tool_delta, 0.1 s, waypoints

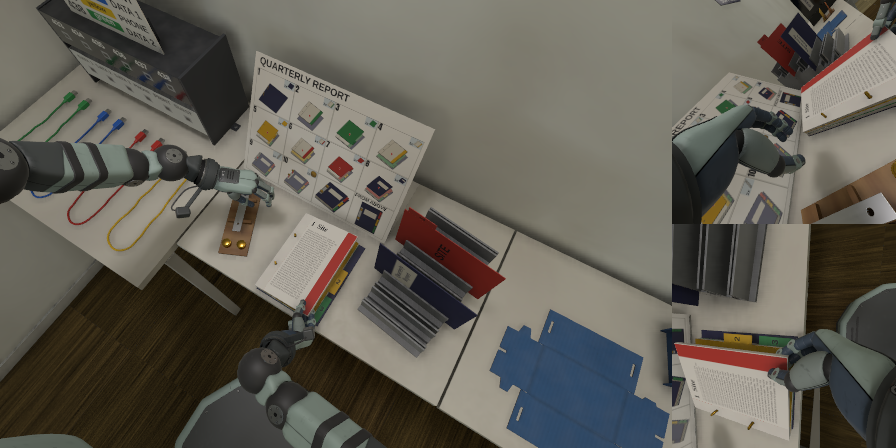R -83 793 172, 4 34 94, 37 87 -33, 2, tips 14 32 104, 21 49 106, 6 45 106, -8 37 47. L -187 743 397, 31 95 -1, -95 31 -1, 30, tips 12 -18 104, 20 -61 105, 5 -61 105, -9 -34 55. Base. Camera 841, -2 91 42, 100 2 0

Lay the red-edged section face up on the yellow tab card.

R500500495500500500515t500490500i501507500m501510499r500499502 L500500500500500500499t500500500i500500500m500500500r500500501 B500501500
